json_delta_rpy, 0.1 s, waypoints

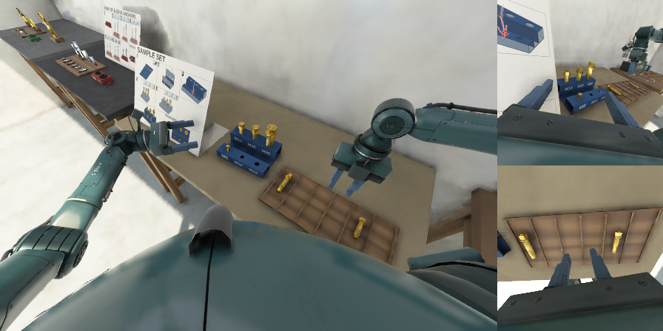R 317 -293 109, -10 12 -99, -60 -80 -4, 36. L 571 105 130, 15 -99 -6, -99 -15 0, 98. Base. Head -9 52. Camera 104 -11 523, 61 -9 -78, -15 -99 0

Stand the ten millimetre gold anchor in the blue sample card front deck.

{"right": {"position": {"x": -27.7, "y": -40.5, "z": -15.3}, "rotation": {"roll": 4.4, "pitch": 7.1, "yaw": -3.8}}, "left": {"position": {"x": 0.3, "y": -0.1, "z": 0.0}, "rotation": {"roll": -0.2, "pitch": 0.1, "yaw": 0.9}}, "base": {"forward": 0.2, "left": -0.2, "turn_left": 0.0}, "head": {"pan": 0.1, "tilt": -0.1}}
